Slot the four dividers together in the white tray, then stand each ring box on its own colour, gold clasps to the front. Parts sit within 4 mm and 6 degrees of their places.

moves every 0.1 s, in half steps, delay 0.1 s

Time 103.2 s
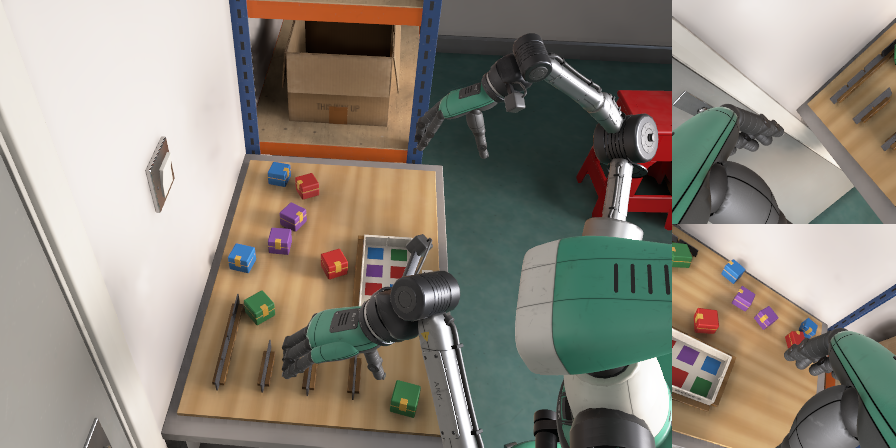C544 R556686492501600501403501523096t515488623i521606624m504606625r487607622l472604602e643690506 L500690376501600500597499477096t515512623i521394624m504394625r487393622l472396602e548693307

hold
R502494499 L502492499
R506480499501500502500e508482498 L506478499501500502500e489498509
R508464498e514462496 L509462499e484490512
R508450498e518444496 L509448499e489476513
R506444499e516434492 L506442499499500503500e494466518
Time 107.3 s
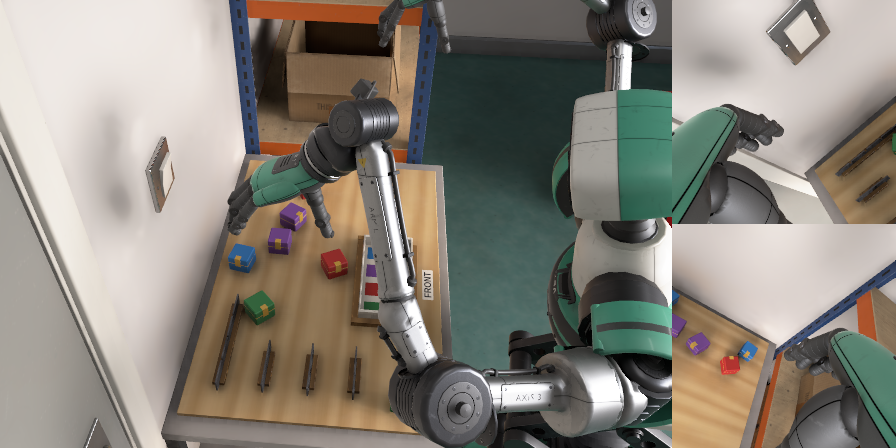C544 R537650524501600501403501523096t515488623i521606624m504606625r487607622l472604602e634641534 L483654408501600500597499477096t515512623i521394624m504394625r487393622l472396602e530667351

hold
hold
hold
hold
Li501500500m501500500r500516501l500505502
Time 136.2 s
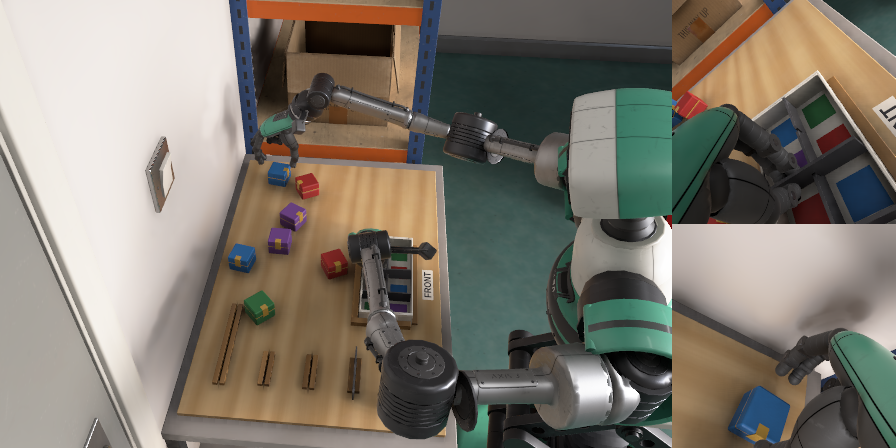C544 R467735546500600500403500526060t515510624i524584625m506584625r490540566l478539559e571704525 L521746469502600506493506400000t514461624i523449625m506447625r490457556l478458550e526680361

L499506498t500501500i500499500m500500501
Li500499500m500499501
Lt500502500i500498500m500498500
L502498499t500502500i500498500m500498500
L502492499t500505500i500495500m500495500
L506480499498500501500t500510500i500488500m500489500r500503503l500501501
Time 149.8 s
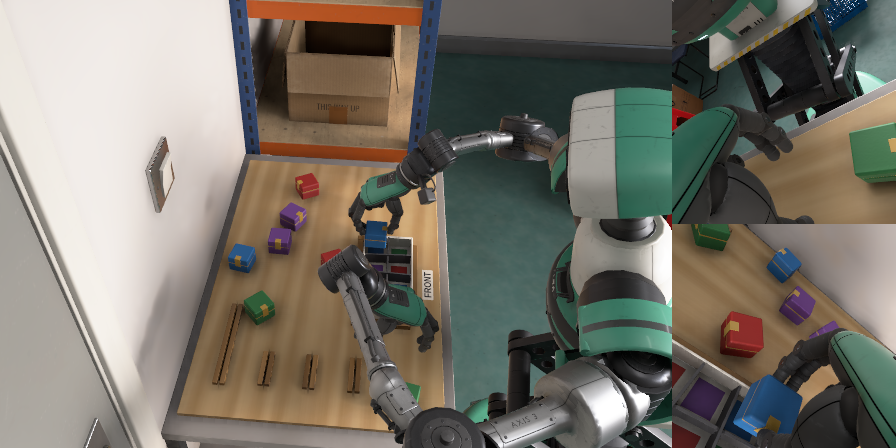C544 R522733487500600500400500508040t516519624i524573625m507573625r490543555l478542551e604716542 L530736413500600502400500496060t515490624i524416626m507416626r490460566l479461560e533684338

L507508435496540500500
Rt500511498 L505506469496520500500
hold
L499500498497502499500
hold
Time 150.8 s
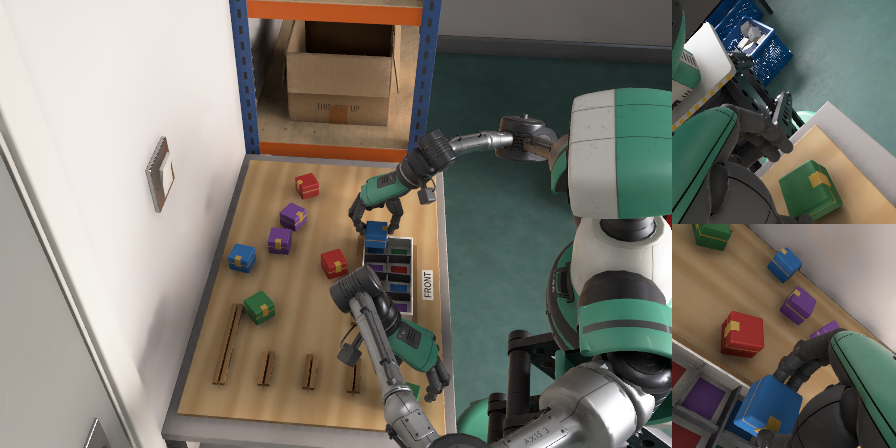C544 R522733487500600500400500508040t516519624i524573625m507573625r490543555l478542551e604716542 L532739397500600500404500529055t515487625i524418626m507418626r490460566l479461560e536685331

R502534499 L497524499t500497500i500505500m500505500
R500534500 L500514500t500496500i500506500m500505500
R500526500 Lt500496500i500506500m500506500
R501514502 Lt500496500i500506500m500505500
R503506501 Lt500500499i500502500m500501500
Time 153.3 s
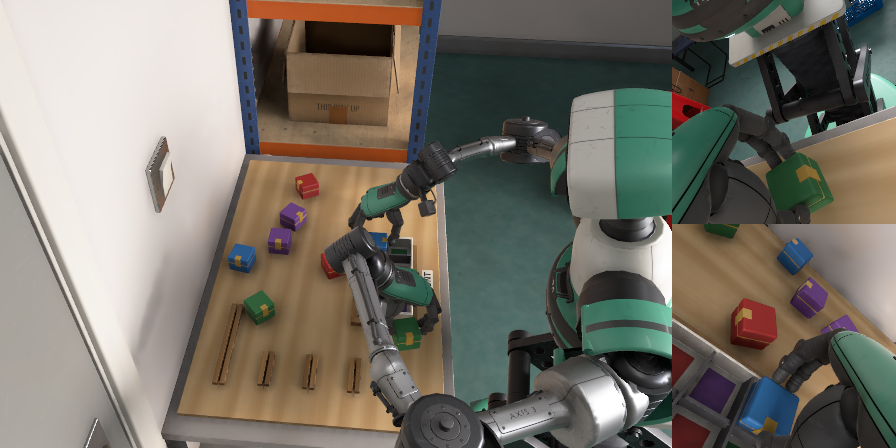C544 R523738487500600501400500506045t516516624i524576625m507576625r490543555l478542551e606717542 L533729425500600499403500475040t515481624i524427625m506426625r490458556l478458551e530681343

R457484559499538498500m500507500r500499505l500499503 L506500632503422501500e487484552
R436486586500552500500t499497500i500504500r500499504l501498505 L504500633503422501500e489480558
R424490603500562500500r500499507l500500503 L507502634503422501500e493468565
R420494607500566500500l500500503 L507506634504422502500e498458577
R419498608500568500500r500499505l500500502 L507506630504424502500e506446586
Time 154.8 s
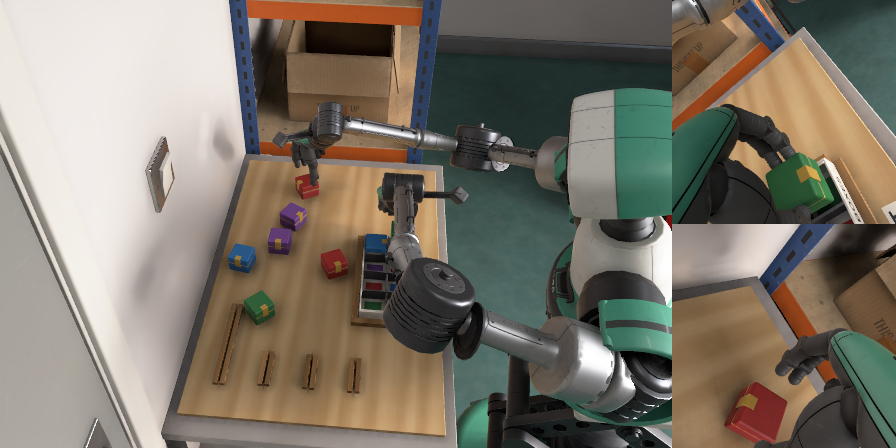C544 R484735536500600499459501591060t515509624i524584625m507584625r490541566l479539560e576712527 L535732486500600500492500400040t515482624i524427625m507427625r490457556l478458551e530662380

hold
R500512500t500503500i500497500m500497500 L499506503497502502500
R498526501t500505500i500495500m500495500 L500512504495502503500
R498532501t500505500i500495500 L502516503494502501500
R497526499t500505500i500495500m500495500 L501518502
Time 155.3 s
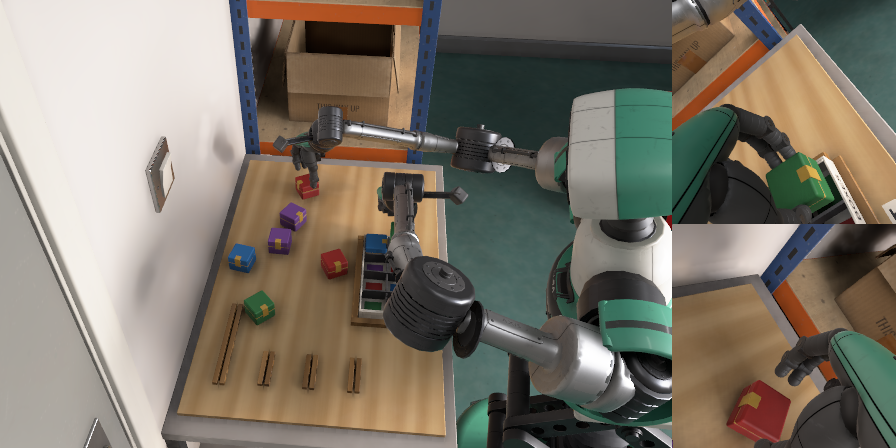C544 R484738536500600500459500591055t515511624i524582625m507582625r490541566l478539560e576713527 L535733486499600498491498400040t516482625i524427625m507427625r490457556l478458551e530663382

R501516497t500504500i500495500m500495500 L500526500500500500500
Rt500504500i500495500m500495500 L499532498
Rt500504500i500495500m500495500 L502532499
Rt500504500i500495500m500495500 L502526499
Rt500499500i499500500m500498500 L500516500
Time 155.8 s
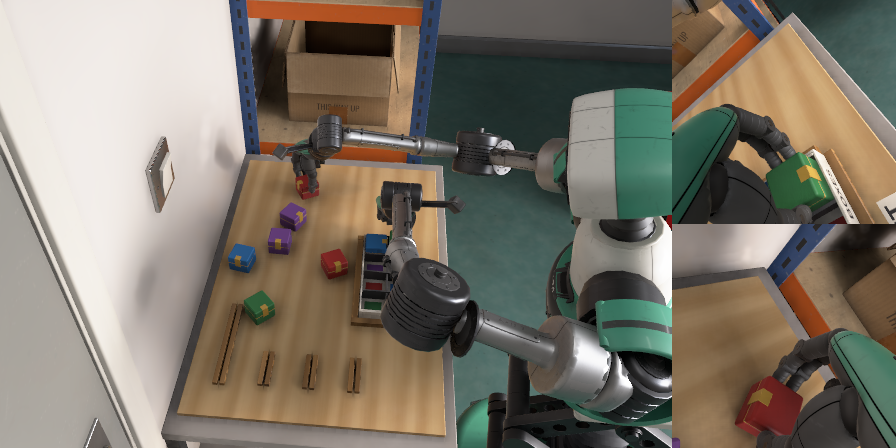C544 R484742536500600500459500591042t515517624i524574625m507575625r490541566l478539560e577715526 L535740487499600497491497400040t516482625i524427625m507427625r490457556l478458551e530666383

Rt500504500i499499500l500500499
R500498500t501509499i499497499m500498499r500500498l501500498 Lt500488497i499506499m500505499
R500494500t501513498i500494499m500496498r500500497l501500497
R500478500
R500460500t500512498i500493499m499493498r500500497l501500497
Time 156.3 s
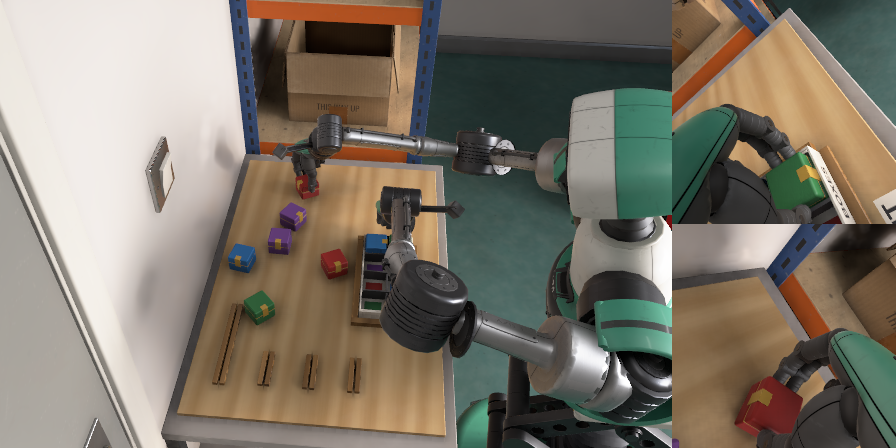C544 R484742536500600500459500591040t515518624i523573625m507574625r490540564l479539558e577714526 L535742487499600497491497400040t515481624i524427625m507427625r490457556l478458551e529667384

R500444500r500500497 L502498499
R499440498l501500498
R502458499t501512498m500494499r500500497l500500498
hold
Rr499500497l500500498
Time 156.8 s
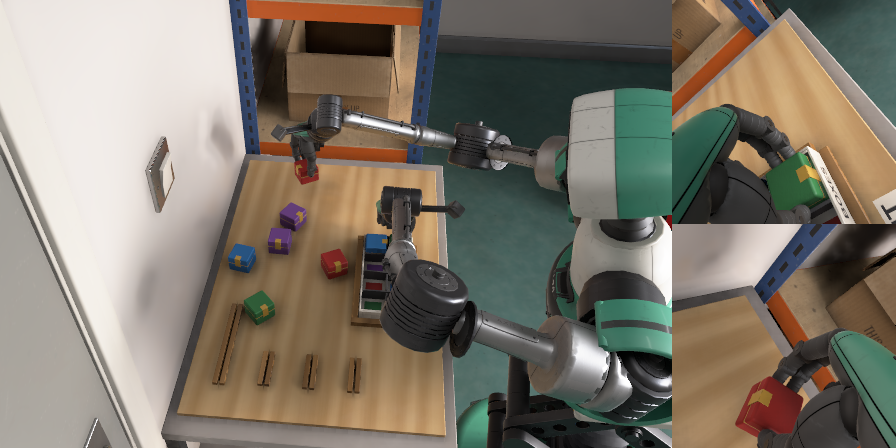C544 R484730536500600500459500591039t515519624i524573625m506573625r491540560l480539554e574710526 L535742486499600497491497400040t515481624i524427625m507427625r490457556l478458551e529667384

hold
R500498500
Rr500501499l500501499e503494505 L500500500t500493499i499504499m500503499
L500502500t500499500i500501500m500501500
Lt500501500i500499500m500499500
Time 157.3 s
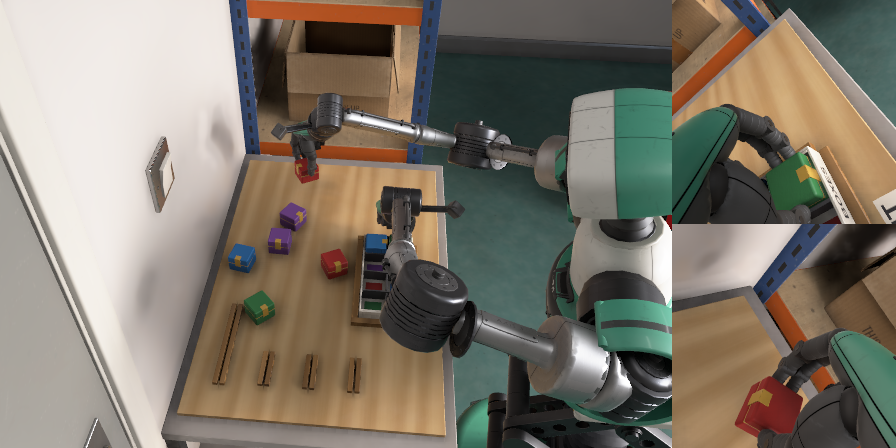C544 R484730536500600500459500591040t515519624i524573625m506573625r490540558l479539552e574709527 L535742487499600497491497400040t515481624i524427625m507427625r490457556l478458551e529667384

R500500500498500501500r500501499l500501499 Lt500501500i500498500m500498500
R501498494498496501500 L502496499t500501500i500497500m500497500e503492505
R508496483500484500500 L502480499t500502500i500497500m500497500
R517492466500464500500r500502499l500501500 L496468498500498500500t500507500i500492500m500492500r500501502l500501502
R531490439500438500500 L481472488500494500500i500492500m500492500r500501503
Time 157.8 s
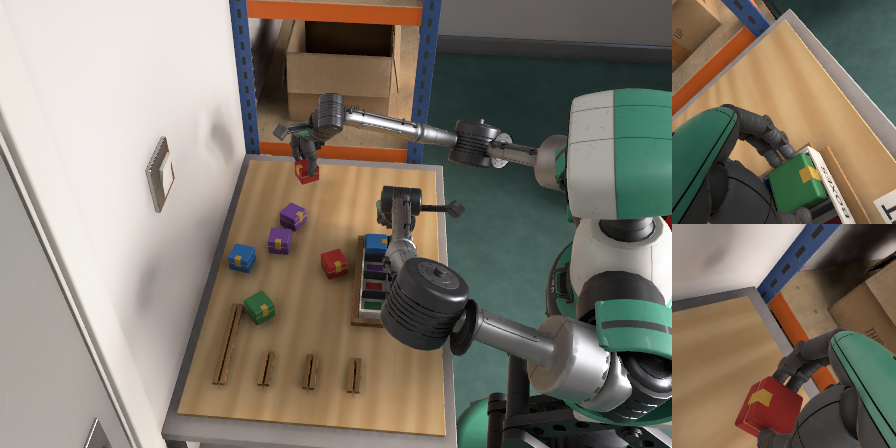C544 R484730535500600500455500589040t515519624i524573625m506573625r490541556l478541551e576710528 L535741487499600497491497400045t515484624i524424625m507424625r490457556l478458551e530665384

R539490418498418501500 L457480475500488500500r500502507l501502505
R545490405498406501500 L421486455500476500500r500501506l501503504e496490455
R545492402498402501500 L392488439502468499500r500501504l501502505e497490441
R547492401498400501500 L378490431503464501500r500500502l500501504
R547496401498400501500 L376494431503462501500r500500502
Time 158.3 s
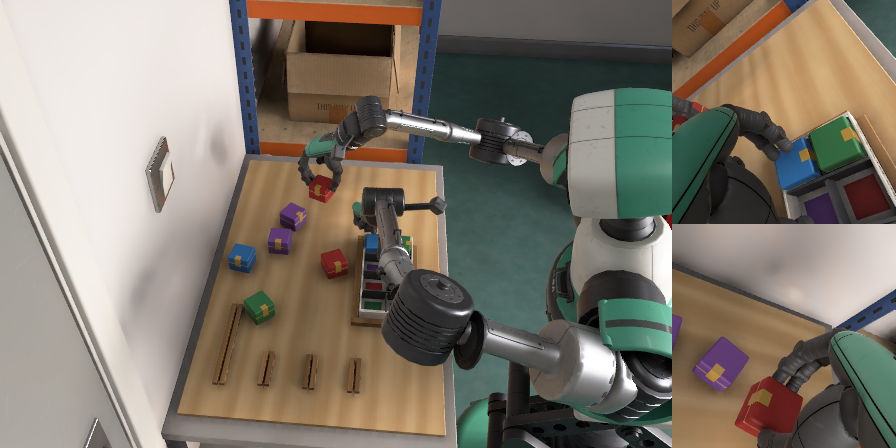C544 R495728515500600500408500539040t515519624i524573625m506573625r490543556l478542551e589714536 L520736478500600497507497400059t515490624i524416625m507416625r490460563l479461557e529663374

R547498401498400501500 L376494431501462502500r500500502
R545498402497400499500 L376498431500462500500r500500502e500504462
R545498402497400499500 L376502431500462500500e501506471
R544502400497400499500 L376504431503462501500e499508479
R546504399497402499500e469508479 L378506431503464501500
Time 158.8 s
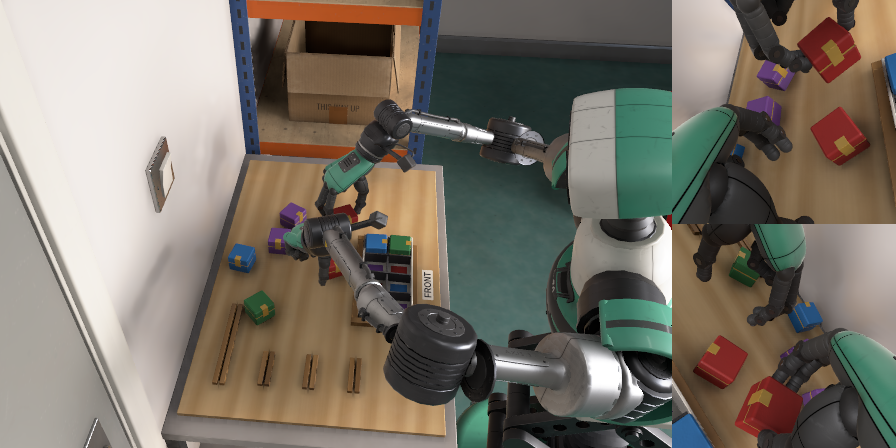C544 R507727490500600500412500453040t515519624i524573625m506573625r490543556l478542551e594716538 L488735460501600499539499408060t515491624i524416625m507416625r490460566l478461559e529665363

R545504402497402499500 L393506441501468502500
R545504402498404501500 L424508457499478503500
R541512414497414499500 L457508475499486503500
R530524437499438498500 L482504490
R518530463499464498500t502512498i499493499
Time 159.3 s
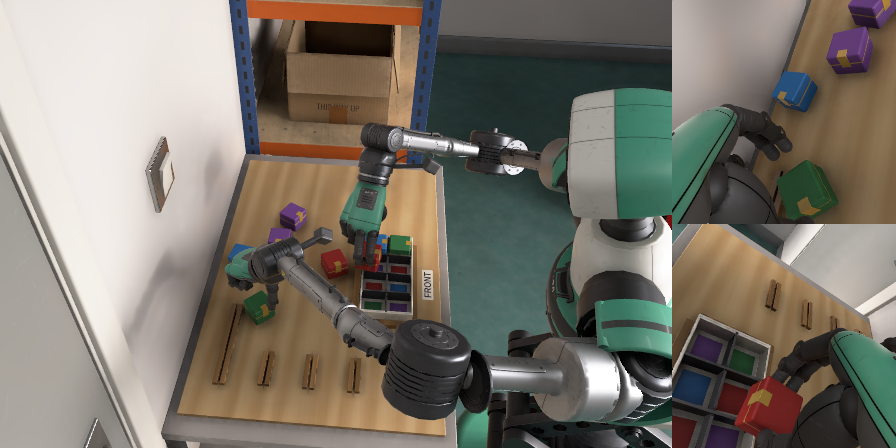C544 R519729466499600500476500403040t515519624i524573625m506573625r490543556l478542551e584719530 L465738446500600500560500420060t515491624i524416625m507416625r490460566l478461559e528669361

R507520484500484500500
R502506496
hold
L500498500
R501500502 L500504500t500495500i500505500m499504500
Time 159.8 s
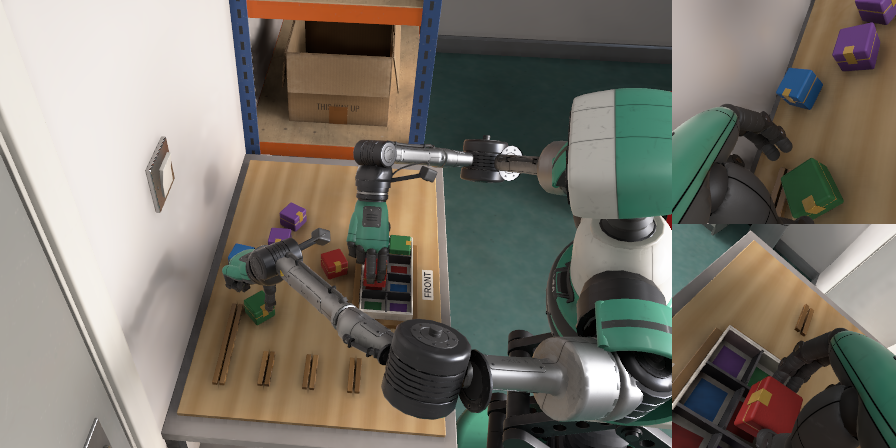C544 R521733461500600500492500400039t516518624i524573625m506573625r490543556l478542551e582720527 L465738446500600500561500421060t515491624i524416625m507416625r490460566l478461559e528669361

R499504503500498500500 L499516503t500494500i500506500m499505500
R499512503 L499528503500498500500
R499526503 L499530503t500496500i500505500m500505500
R501534502 L500526500t500496500i500505500m500505500
R502532499 Lm500505500
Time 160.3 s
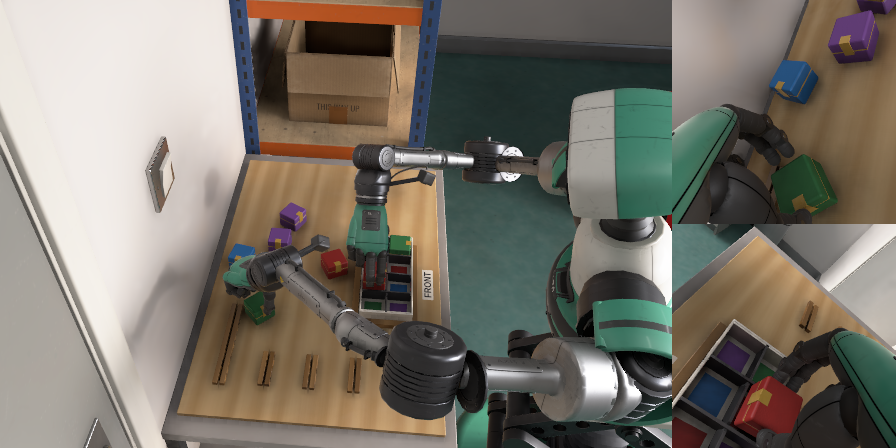C544 R521737461500600500493500400039t516518624i524573625m506573625r490543556l478542551e583721527 L464743447500600500562500421047t515484624i524423625m506422625r490460566l478461559e527671362

R502522499 Lt500496500i500504500m500505500
R500512500 Lt500501500i500499500m500505500
Li500499500m501500500
Lt500495500i500501500m500501500
R502498499 Lt501489499i500504500m500502499r500500497l501499498
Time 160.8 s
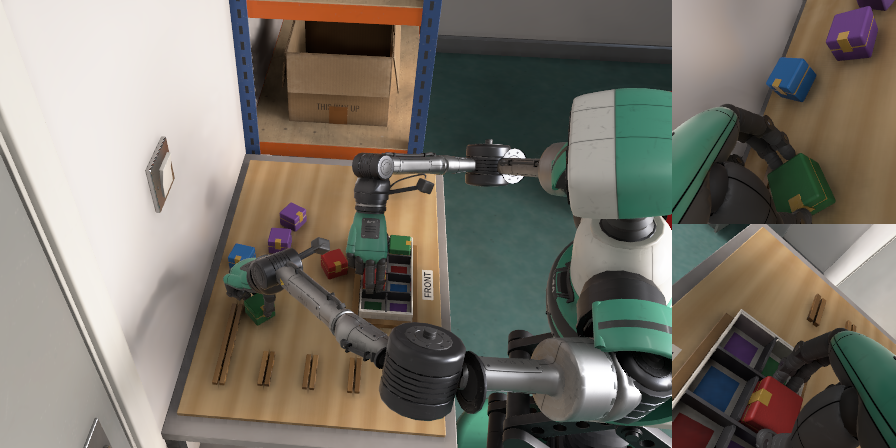C544 R521741461500600500493500400039t516518624i524573625m506573625r490543556l478542551e585723527 L464744447500600500562500421044t515484624i524425625m506426625r490460566l478461559e527672362

Lt501488498i499506499m500505498
L500492500m500506498r500500497l501499497
L500474500t500489498i499507499m500508498r500500497
L500454500l500500498
L503440501m500506499r500500497l500500498e506472499
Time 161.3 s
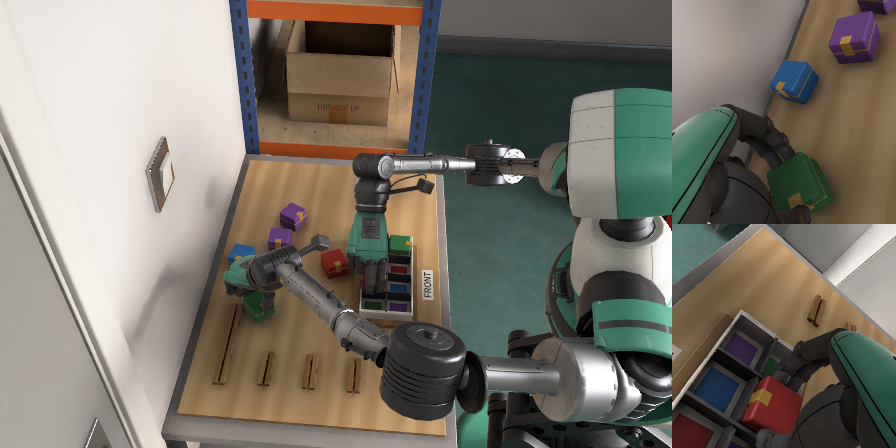C544 R521741461500600500493500400039t516518624i524573625m506573625r490543556l478542551e585723527 L464741447500600500562500421040t515481624i523427625m506427625r490460562l479460556e527671362

Rt500512498 L503444501r500500497l500500498
L503464501
Lr500499497l500499498
hold
hold
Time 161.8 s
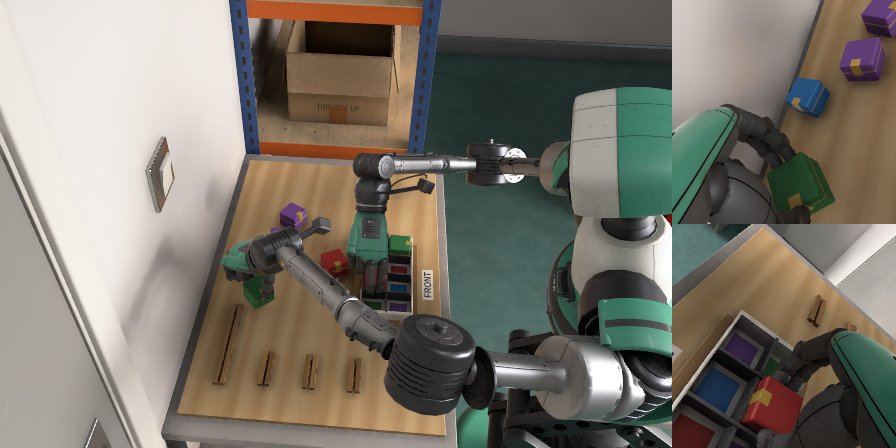C544 R521741461500600500493500400039t515518624i524573625m506573625r490543556l478542551e585723527 L464732447500600500562500421040t515482624i523427625m507427625r490459558l478459553e529666361

Lr500499499l500499498
L500498500
L500498500
R500498500 Lr499499499
hold
hold
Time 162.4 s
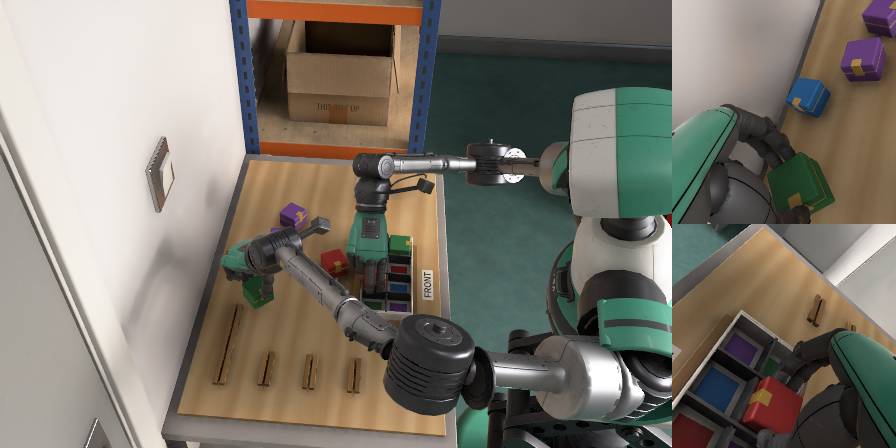C544 R521741461500600500493500400039t515518624i524573625m506573625r490543556l478542551e585723527 L464732447500600500562500421040t515482624i523427625m507427625r490458556l478458551e529666361

hold
Rt500507499i499496499m500497499
R501502502t500501500i500499500m500499500
Rt500499500i500501500m500501500
R502498499t500499500i500502500m500502500
R502482499t500499500i500503500m500503500
R498466501501502502500t500498500i500503500m500503500
R486466508500512500500t500493500i500508500m500507500r500498502l500499502
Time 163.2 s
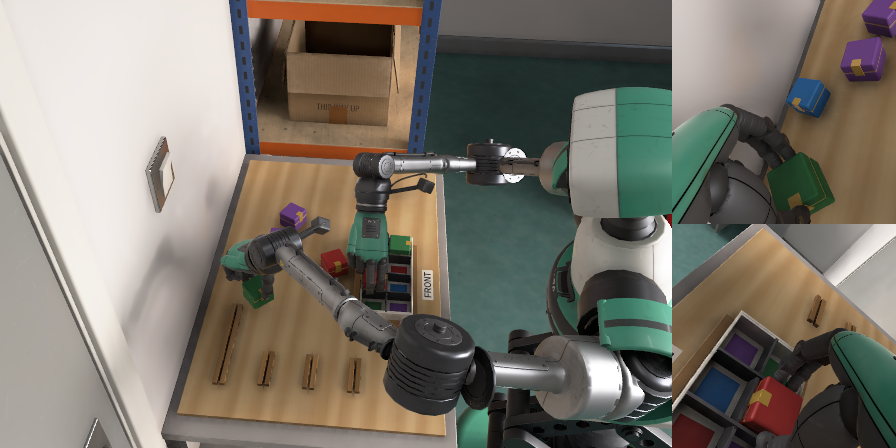C544 R521740461500600500493500400044t515516624i523575625m506575625r490543556l478542551e585723527 L464732447500600500562500421040t515482624i523427625m507427625r490458556l478458551e529666361

R471476518500528500500t500493500i500508500m500508500r500499504l501498503
R442484536500556500500r500497504l501498505
R417488553500580500500r500499506 L504498500500498500500
R400492563500594500500r500499503 L520494502500492500500
R397494565500598500500r500500502l500500502 L542490503500482500500
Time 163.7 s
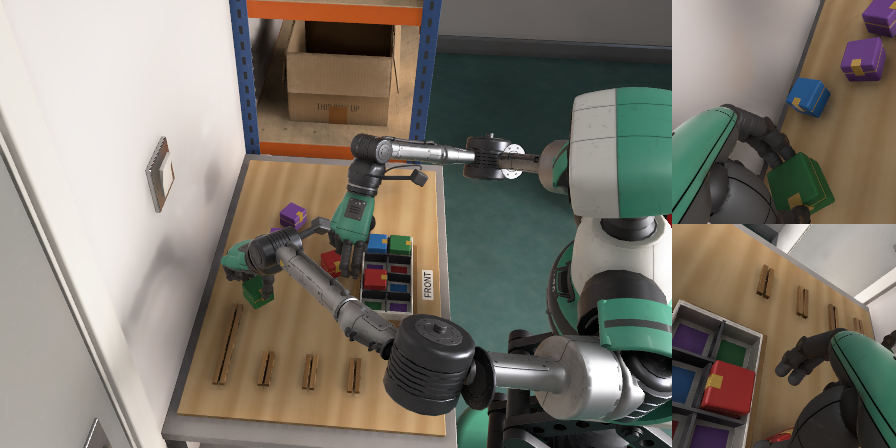C544 R510734468500600500458500409059t515509625i524584626m506584625r490540561l479539556e584720529 L465732447500600500562500421040t515482624i523427625m507427625r490458556l478458551e529666361

R401496561500594500500r500500502 L577488502500468500500e530424496
R410500555501588502500l500500502 L604490502499456498500e538416498
R413504553503586501500r500500502 L626494503499448498500e530442496
R411508554503586501500r500500502l500500502 L634496505502442499500e525456506
R420510549503576501500 L637500505502438499500
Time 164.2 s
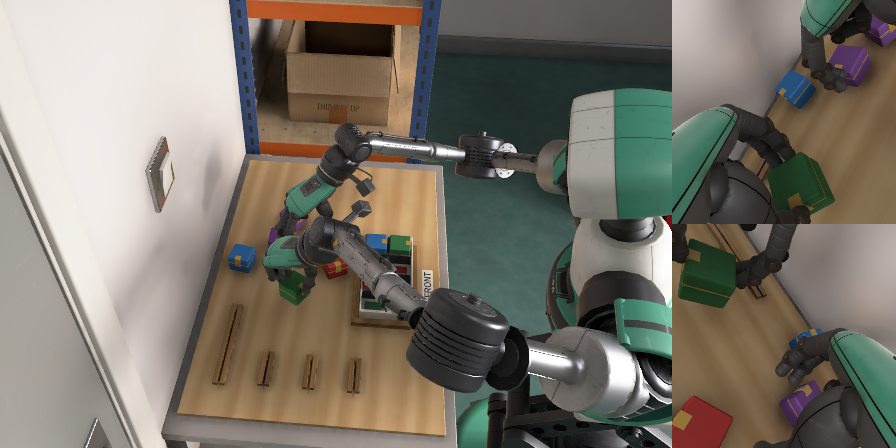C544 R485734483501600499405501468060t515509624i524584625m506584625r490540564l478539558e578717526 L485730448500600499582499443040t515482624i523427625m507427625r490458556l478458551e535651359

R442510536502556503500 L640506506500438500500
R466508521502534503500 L625510505498444501500e524460565
R486504508501516502500 L592510505497460499500
L554508504499476498500
L524504501
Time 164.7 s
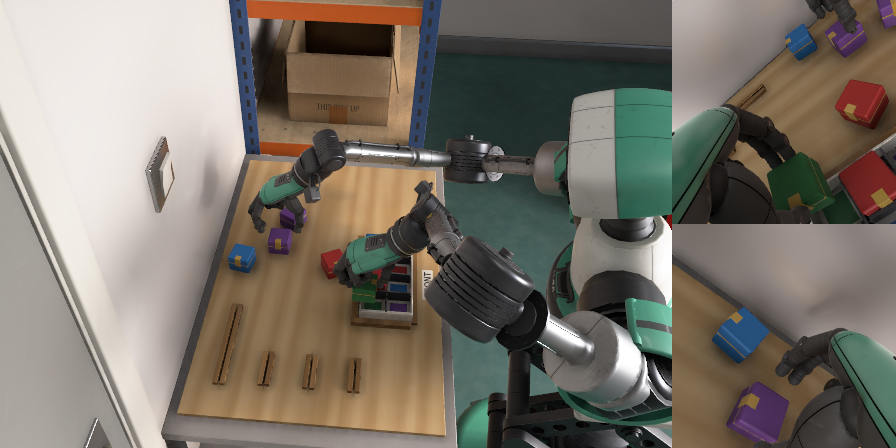C544 R472736491500600499401500511060t515509624i524584625m506584625r490540566l478539560e571715519 L516731449499600500599501488040t515482624i523427625m507427625r490458556l478458551e541641370

hold
hold
hold
R498512501t500505500i500495500m500495500 L501504502
R498524501 L499510503
